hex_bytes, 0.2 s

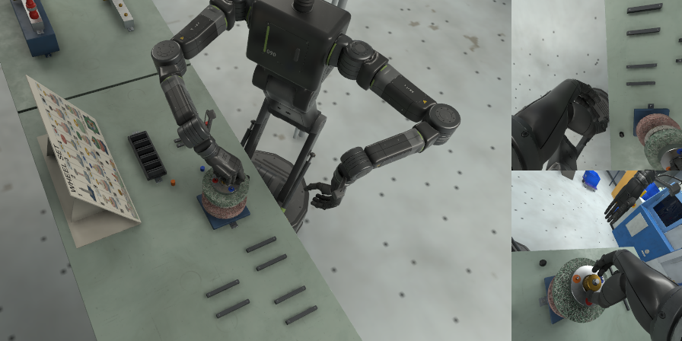R 51 1257 825, 1 100 1, 96 0 -28, 39, tips 15 20 124, 24 74 125, 6 74 125, -10 41 65, -21 39 59. L 315 1246 769, -68 66 32, -56 -75 34, 40, tips 15 -19 124, 21 -74 125, 4 -75 125, -12 -75 122, -28 -77 109. Base. Camera 2294, 9 82 56, 99 -11 0

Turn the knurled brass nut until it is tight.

7FB8058057FD80686EAD37FE8438008017C58018007BF800800800800800800800800800800800800800953800800800800800800800800800800800800800800800800800800
